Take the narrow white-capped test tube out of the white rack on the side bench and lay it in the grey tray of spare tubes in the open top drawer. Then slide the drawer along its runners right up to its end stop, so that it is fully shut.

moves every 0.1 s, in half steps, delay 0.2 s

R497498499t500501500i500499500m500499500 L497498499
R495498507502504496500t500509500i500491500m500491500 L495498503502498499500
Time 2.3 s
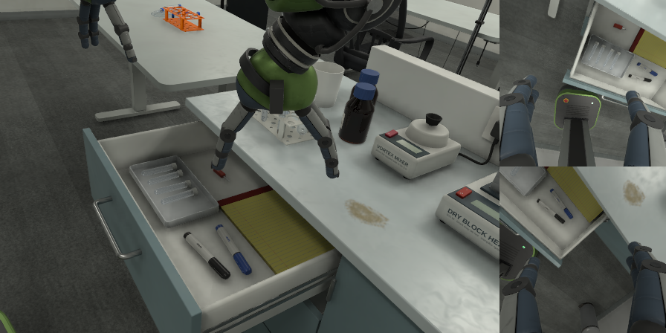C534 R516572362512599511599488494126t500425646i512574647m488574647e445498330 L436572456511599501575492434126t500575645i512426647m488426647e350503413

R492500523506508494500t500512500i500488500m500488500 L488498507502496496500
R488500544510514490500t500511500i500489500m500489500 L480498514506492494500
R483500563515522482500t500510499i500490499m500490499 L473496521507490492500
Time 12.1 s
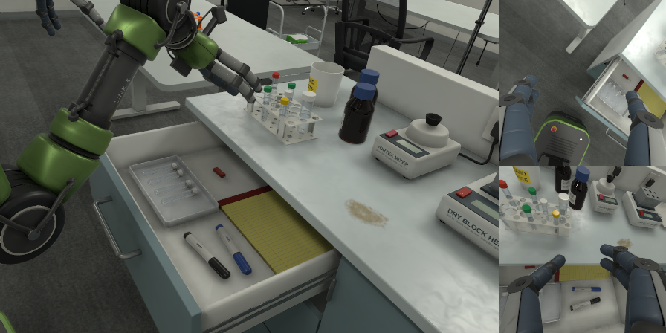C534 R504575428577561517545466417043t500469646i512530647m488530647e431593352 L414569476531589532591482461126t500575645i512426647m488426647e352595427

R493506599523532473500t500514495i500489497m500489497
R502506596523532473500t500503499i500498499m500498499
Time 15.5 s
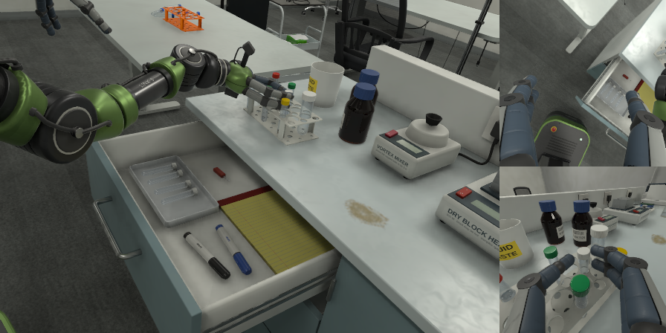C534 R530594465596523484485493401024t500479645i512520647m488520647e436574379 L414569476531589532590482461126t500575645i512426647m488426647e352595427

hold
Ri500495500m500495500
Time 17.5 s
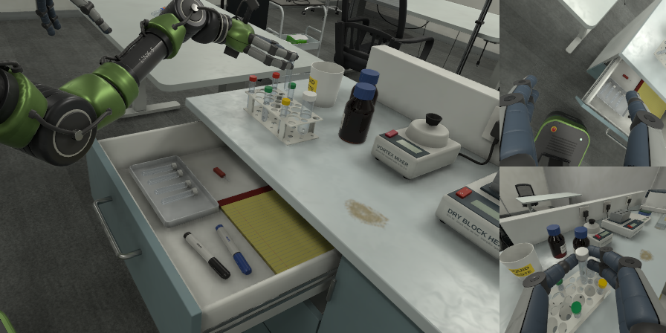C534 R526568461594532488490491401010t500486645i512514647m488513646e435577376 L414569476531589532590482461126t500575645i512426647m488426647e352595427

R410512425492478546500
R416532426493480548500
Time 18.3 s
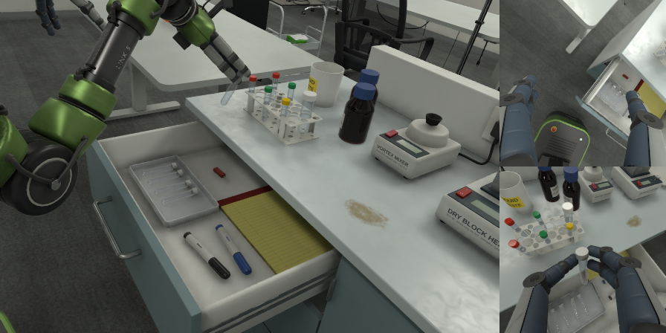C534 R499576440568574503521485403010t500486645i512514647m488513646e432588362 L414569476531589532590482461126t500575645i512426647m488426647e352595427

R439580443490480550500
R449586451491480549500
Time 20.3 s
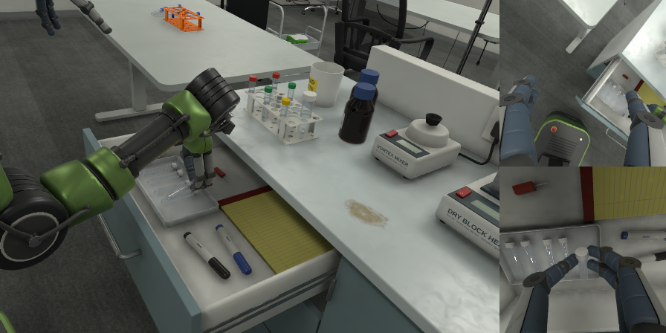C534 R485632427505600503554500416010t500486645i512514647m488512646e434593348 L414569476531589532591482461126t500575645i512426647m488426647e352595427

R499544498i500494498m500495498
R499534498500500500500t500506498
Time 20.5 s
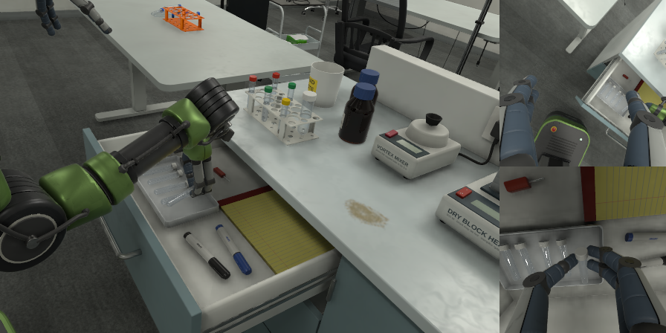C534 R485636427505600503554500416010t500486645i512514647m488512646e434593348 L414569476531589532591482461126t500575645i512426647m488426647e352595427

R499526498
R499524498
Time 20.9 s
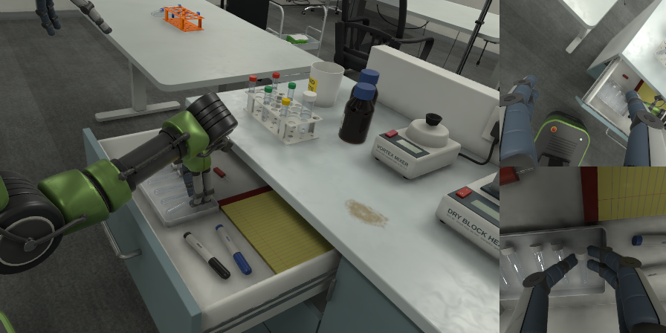C534 R485641427504600503554500416010t500485645i512514647m488512646e433594347 L414569476531589532591482461126t500575645i512426647m488426647e352595427

hold
hold
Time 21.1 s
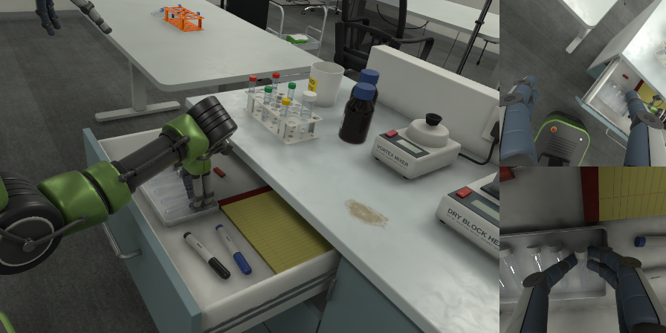C534 R485643427504600503554500416011t500485646i512514647m488512646e433594347 L414569476531589532590482461126t500575645i512426647m488426647e352595427

hold
hold
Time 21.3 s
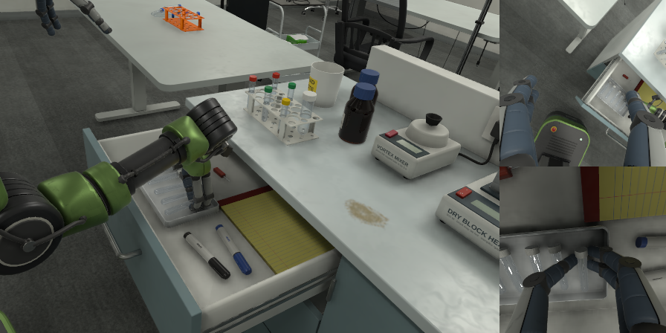C534 R485643427504600503554500416011t500485646i512514647m488512646e433594347 L414569476531589532591482461126t500575645i512426647m488426647e352595427

Rt500503499i500497499m500498500
Rt500501500i500499500m500499500
Rt500499500i500502500m500502500
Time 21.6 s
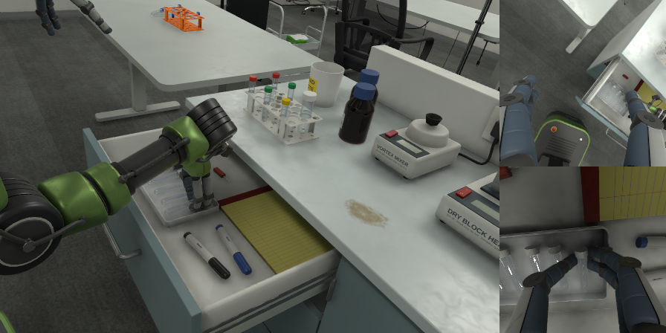C534 R485643427504600503554500416011t500485646i512514647m488512646e433594347 L414569476531589532591482461126t500575645i512426647m488426647e352595427

Rt500497500i500503500m500503500
Rt500496500i500504500m500504500
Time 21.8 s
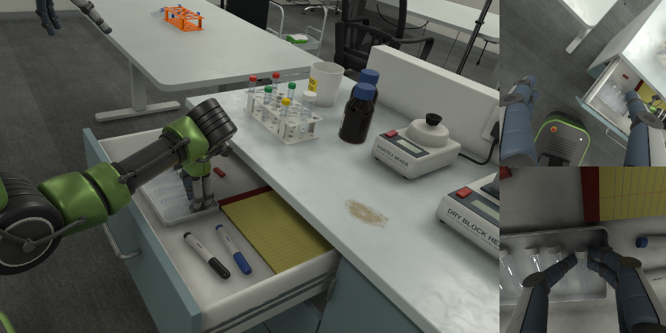C534 R485643427504600503554500416013t500484646i512515648m488513646e433594347 L414569476531589532591482461126t500575645i512426647m488426647e352595427

Rt500494500i500506500m500507500
Ri500505499
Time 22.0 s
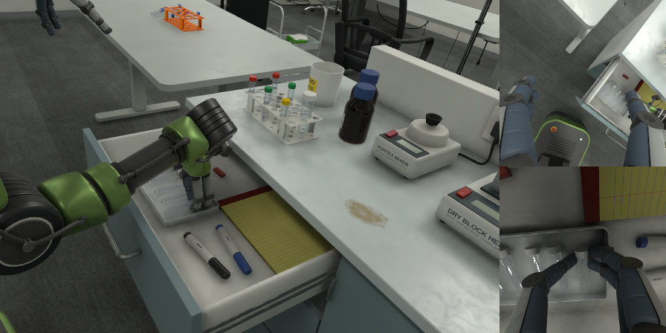C534 R485643427504600503554500416017t500482646i512517647m488515646e433594347 L414569476531589532591482461126t500575645i512426647m488426647e352595427

Ri500503499
hold
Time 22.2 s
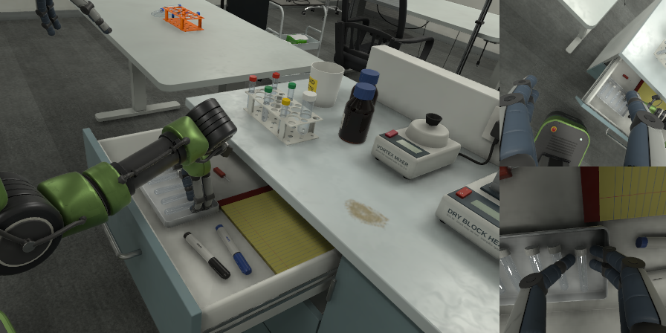C534 R485643427504600503554500416024t500479646i512520647m488519646e433594347 L414569476531589532591482461126t500575645i512426647m488426647e352595427

hold
Rm500502500
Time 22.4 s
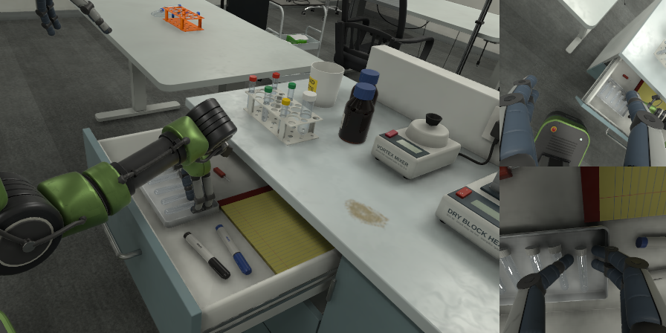C534 R485643427504600503554500416026t500478646i512521647m488520646e433594347 L414569476531589532591482461126t500575645i512426647m488426647e352595427

hold
R500486500m500502501
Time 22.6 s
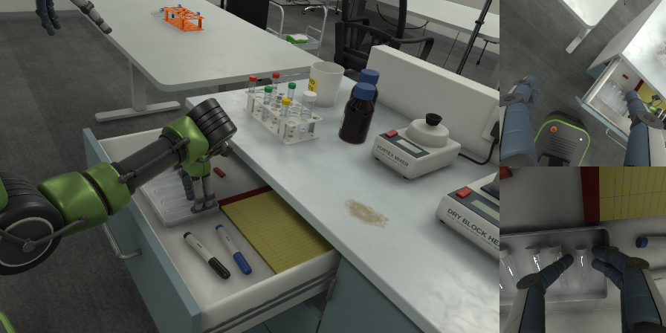C534 R485643427504600503554500416026t500478646i512522646m488520646e433594347 L414569476531589532591482461126t500575645i512426647m488426647e352595427

R500468500
R496442493502500499500
R490418483502500496500m500499500
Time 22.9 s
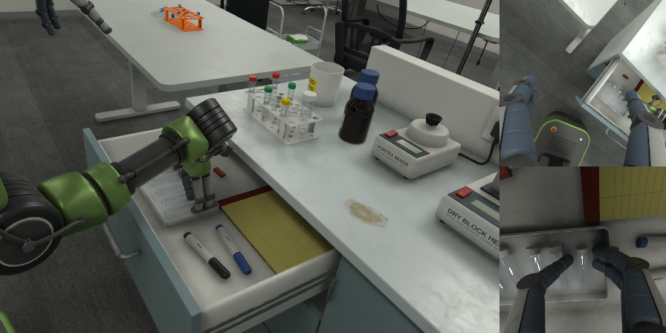C534 R485642427504600503554500416027t500478646i512522647m488522647e433594347 L414569476531589532591482461126t500575645i512426647m488426647e352595427

R477404465505502493500
R464396442506504487500
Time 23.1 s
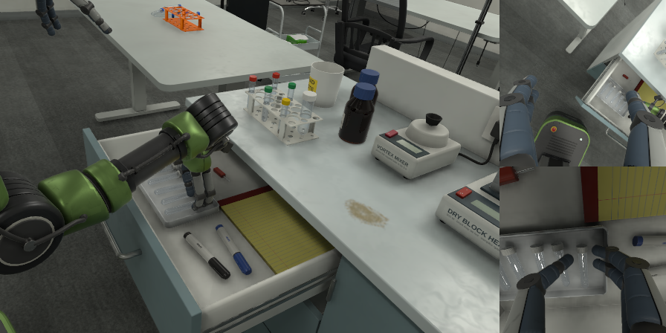C534 R484636427505600504554500416027t500478646i512522647m488522647e433594347 L414569476531589532591482461126t500575645i512426647m488426647e352595427

R453398423509506483500
R445402409511506480500
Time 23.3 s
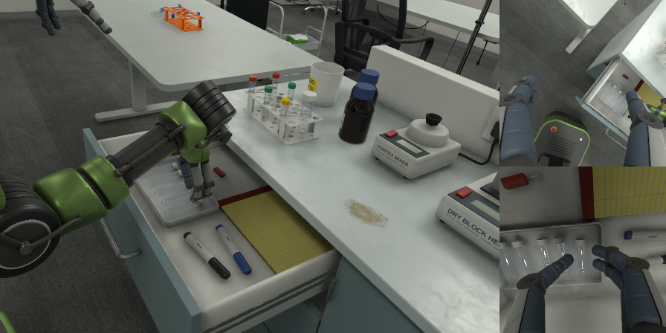C534 R483630424507600505554500416027t500478646i512522647m488522647e431596344 L414569476531589532590482461126t500575645i512426647m488426647e352595427

R441416398512508477500
R437432386512508477500
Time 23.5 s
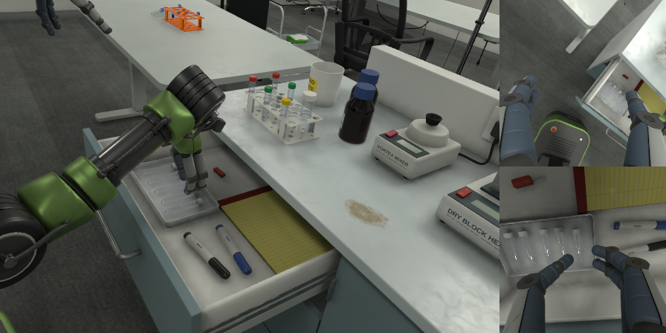C534 R479622418512599507552500415027t500478646i512522647m488521647e426598339 L414569476531589532590482461126t500575645i512426647m488426647e352595427

R434454379513508474500
R433474372513508474500
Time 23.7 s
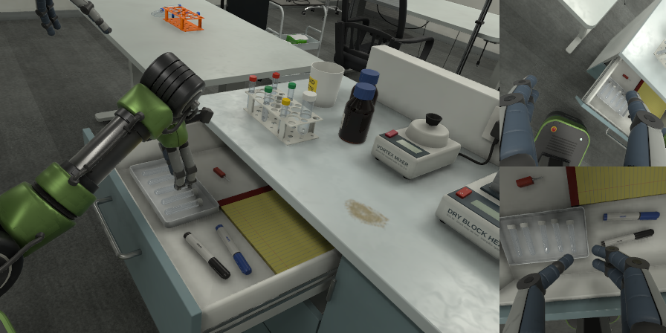C534 R475615411519598511551500414027t500478646i512522647m488521647e419601331 L414569476531589532590482461126t500575645i512426647m488426647e352595427

R431490369514508473500
R433498368514508473500
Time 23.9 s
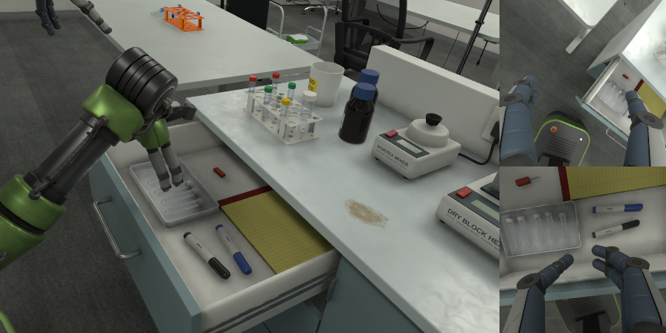C534 R470612401526596514549500413027t500478646i512522647m488521647e410602322 L414569476531589532590482461126t500575645i512426647m488426647e352595427

R437512375514508473500
R446530386513508474500
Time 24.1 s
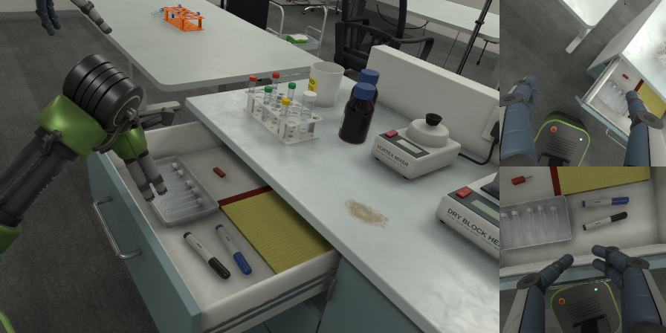C534 R465611391533593517547500412027t500478646i512522647m488521647e398602310 L414569476531589532590482461126t500575645i512426647m488426647e352595427

R462554414510508478500
R484576449508506482500
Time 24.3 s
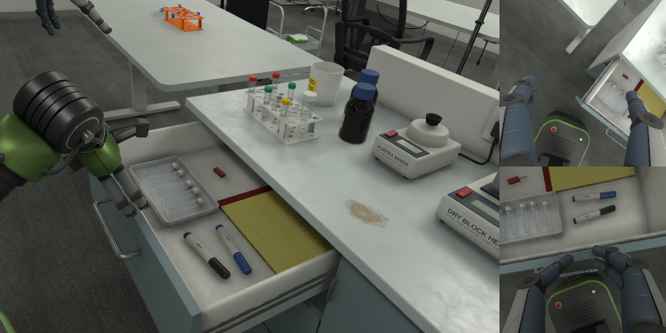C534 R460612381540589520545500411027t500478646i512522647m488521647e385598299 L414569476531589532590482461126t500575645i512426647m488426647e352595427

R501584481
R511578498503502494500 L500500500
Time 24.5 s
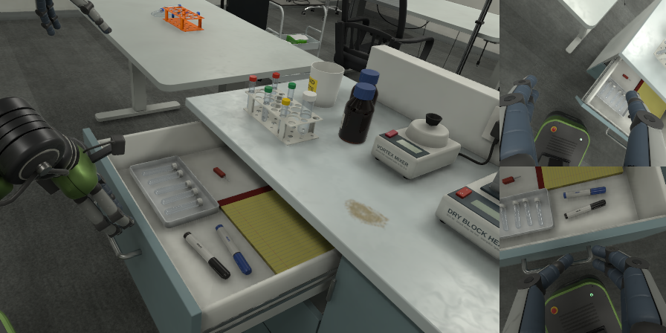C534 R457616374546586522543500410027t500478646i512522647m488521647e375593291 L414569476531589532590482461126t500575645i512426647m488426647e352595427

R512564505
R513548506
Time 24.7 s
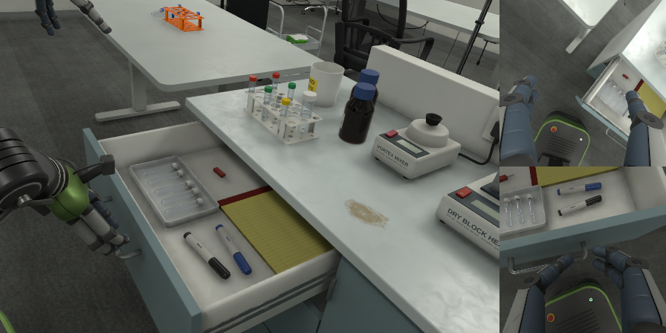C534 R457623373548584523542500409027t500478646i512522647m488521647e373592290 L414569476531589532590482461126t500575645i512426647m488426647e352594427

R511538507
R510528506
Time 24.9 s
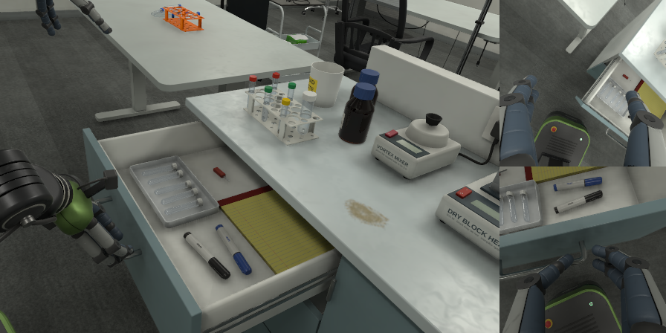C534 R459629374549584523542500409027t500478646i512522647m488521647e373592290 L414569476531589532590482461126t500575645i512426647m488426647e352594427

R507522505
R504518502
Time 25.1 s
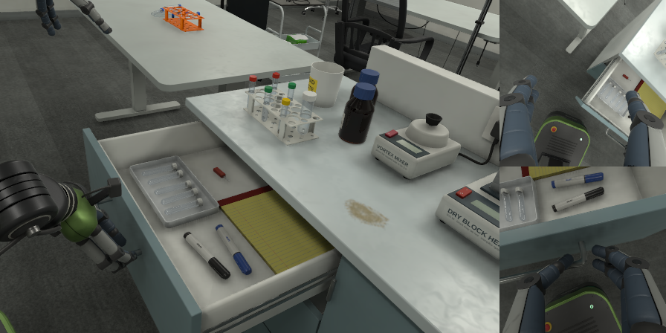C534 R460631374549584523542500409027t500478646i512522647m488521647e373592291 L414569476531589532590482461126t500575645i512426647m488426647e352595427

hold
R499506498t500500499
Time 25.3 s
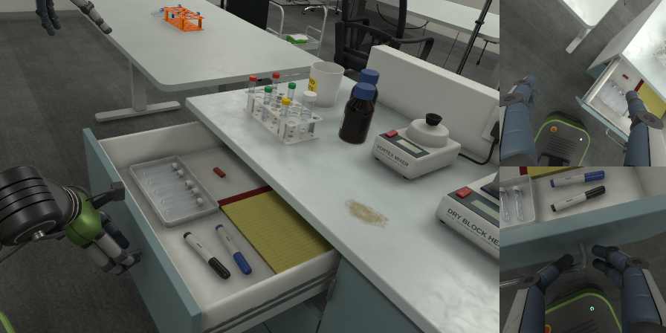C534 R460633375549584523542501409027t500477646i512522647m488521647e374593291 L414569476531589532591482461126t500575645i512426647m488426647e352595427

R499504498
hold
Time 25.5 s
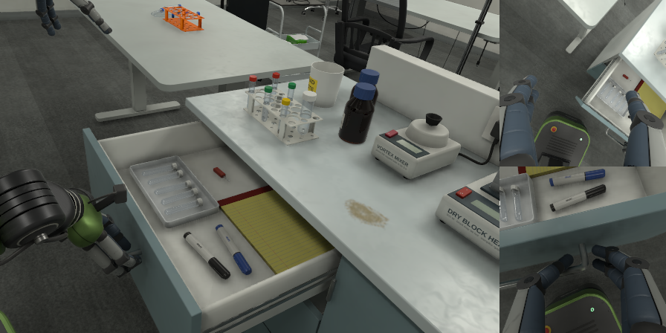C534 R461633375549584523542501409027t500477646i512522647m488521647e374593291 L414569476531589532591482461126t500575645i512426647m488426647e352595427

hold
hold
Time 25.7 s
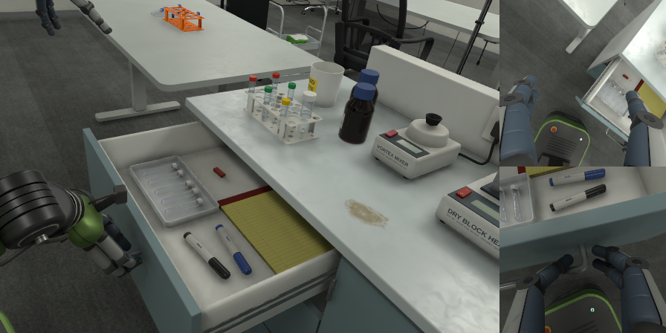C534 R461634375549584523542501409027t500477645i512522647m488521647e374593292 L414569476531589532591482461126t500575645i512426647m488426647e352595427

R498498497499500498500t500503500i500496500m500495499
R500496496i500495500m500494500
Rt500504501
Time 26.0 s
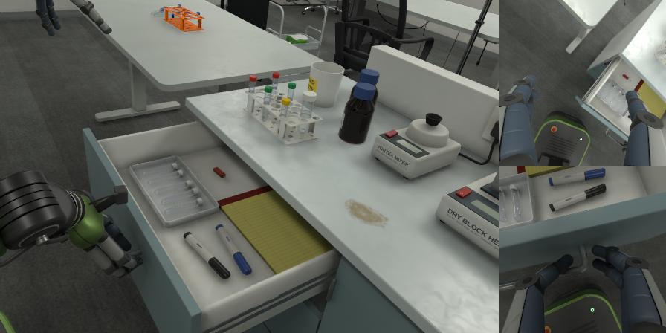C534 R461634375549584523542501409026t500477645i512521647m488521647e374593292 L414569476531589532591482461126t500575645i512426647m488426647e352595427

Rt500504500i500495500m500495500
Rt500505500i500495500m500494500
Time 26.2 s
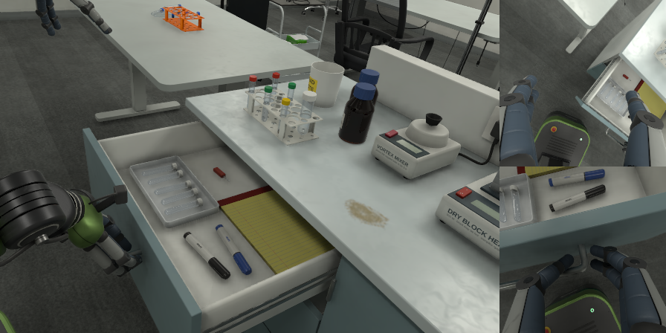C534 R461633375550584523542500409021t500479645i512518647m488517647e374593291 L414569476531589532591482461126t500575645i512426647m488426647e352595427

R500498500t500506500i500495500m500494500
R511498507i500495500m500495500
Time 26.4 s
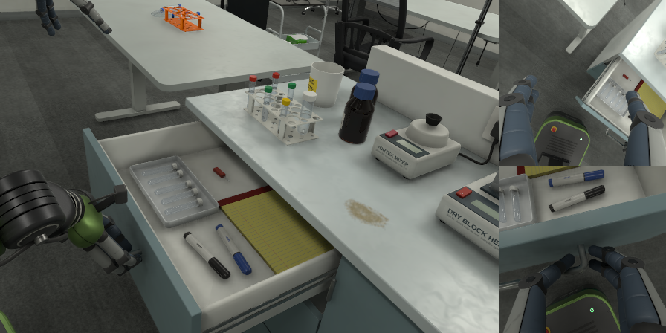C534 R461633375550584523542500409017t500481646i512515647m488514647e374593291 L414569476531589532591482461126t500575645i512426647m488426647e352595427

R529500518t500506500i500495500m500494500
R554500533499500498500t500506500i500495500m500499500
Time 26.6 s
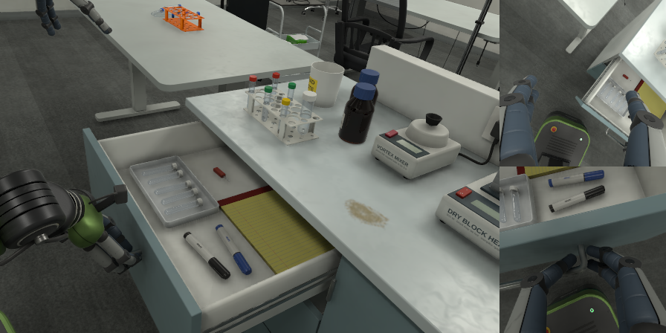C534 R461633375550584523542500409010t500484646i512512647m488511647e374593292 L414569476531589532590482461126t500575645i512426647m488426647e352595427

R576498548500500496500t500506500i500499500
R596498562501500495500t500505498i500496499m500494498
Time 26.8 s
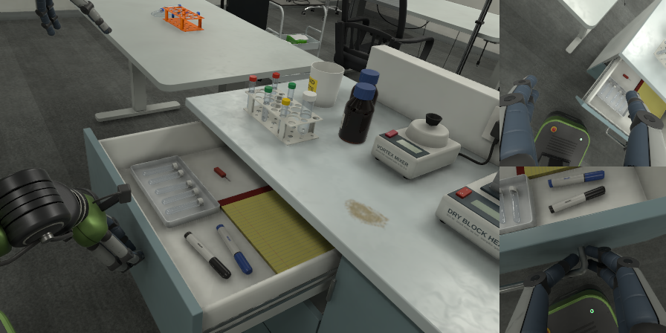C534 R464633376550584522542500409006t500487646i512511647m488510647e377595294 L414569476531589532590482461126t500575645i512426647m488426647e352595427

R606498568503500494500t500515491i500488494m500485493
R613498571t500524485i500479490m500478489
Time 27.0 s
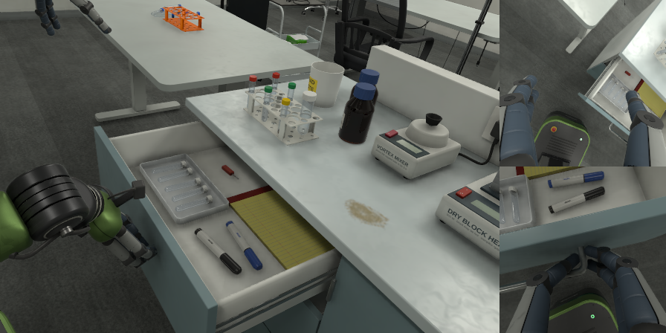C534 R473634382551583522541499409004t500488646i512511647m488509647e383598299 L414569476531589532591482461126t500575645i512426647m488426647e352595427

R613496571503500494500t500526483i500477488m500478488
R614494573503500494500t500525485m500481490
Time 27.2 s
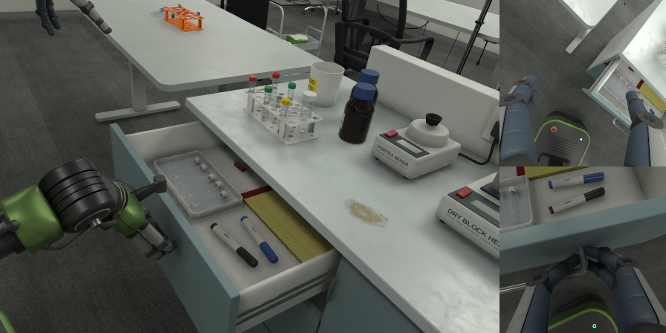C534 R479634386552582523541499409001t500490644i512510646m488506646e390600305 L414569476531589532591482461126t500575645i512426647m488426647e352595427

R613492571503498494500
R613492571503498494500i500477489
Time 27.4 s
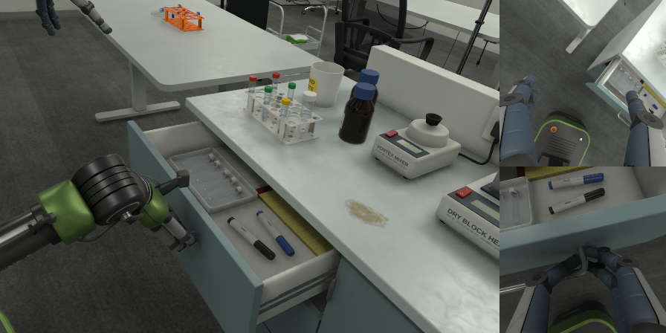C534 R488634392553582523541499409000t500490644i512510645m488504645e398602311 L414569476531589532591482462126t500575645i512426647m488426647e352595427

R612492569503498494500
R605492566503498494500
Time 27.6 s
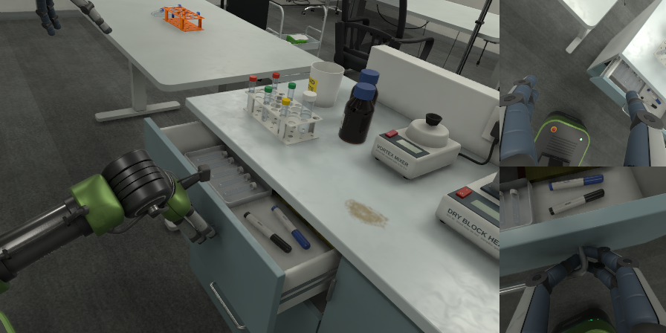C534 R497634397554581524541499409000t500490644i512510646m488504645e406603317 L414569476531589532591482461126t500575645i512426647m488426647e352595427

R594492559
R575492546
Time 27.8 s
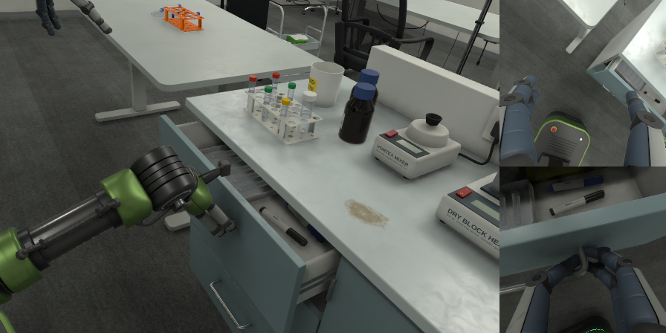C534 R505634403555580524541499409000t500490644i512510646m488504645e413602323 L414569476531589532591482461126t500575645i512426647m488426647e352595427

R557492534
R538492522501500497500
